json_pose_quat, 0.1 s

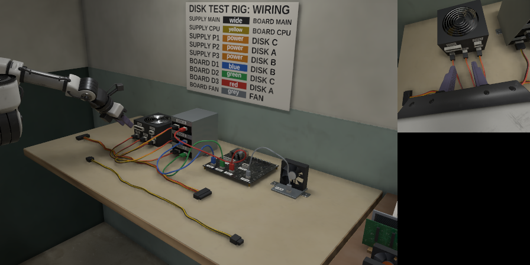R 748 231 108, 68 8 -73, 12 -99 0, 36. Base. Camera 29 -907 549, 66 67 -34, 71 -70 0
{"arm": {"position": [0.748, 0.231, 0.108], "rotation": [0.021, -0.927, -0.057, -0.370], "gripper": 0.036}, "base": [0.000, 0.000, 0.000]}

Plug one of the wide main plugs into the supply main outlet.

{"arm": {"position": [0.721, 0.249, 0.130], "rotation": [0.065, -0.914, -0.160, -0.368]}}
